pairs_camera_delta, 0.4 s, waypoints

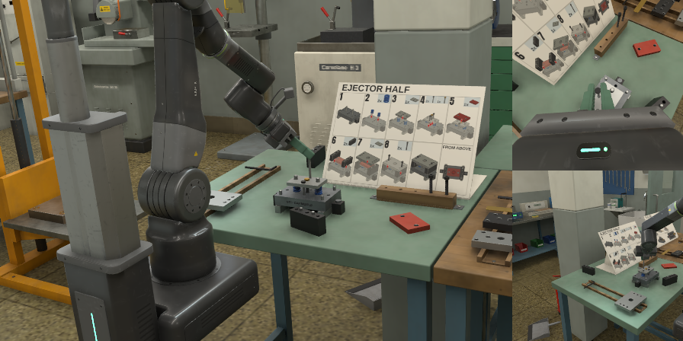R 133 -46 1703, 75 59 29, 14 29 -95, 11. Base. Camera 652, -8 -95 -31

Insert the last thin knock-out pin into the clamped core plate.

position x=+1 y=+10 z=+2 grip=-10 | base forward=+0 left=+0 turn_left=+0.0
